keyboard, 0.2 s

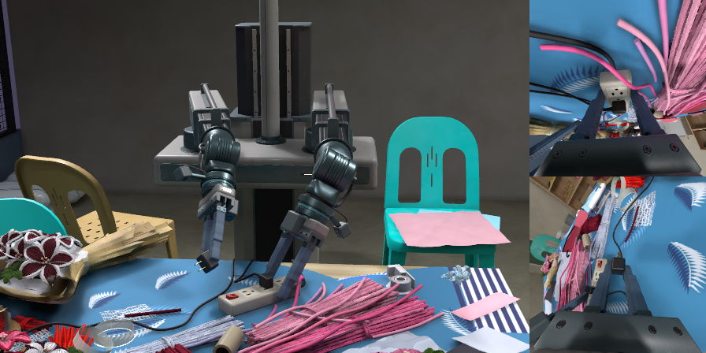R -108 479 1187, -6 63 -77, -53 64 56, 23. L 8 522 1152, -48 81 -34, 57 -1 -82, 45. Camera 543, 0 26 96, 100 2 0

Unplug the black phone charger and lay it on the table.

R> a13 f11 w9 i6 q7 j14 x23 L> x10
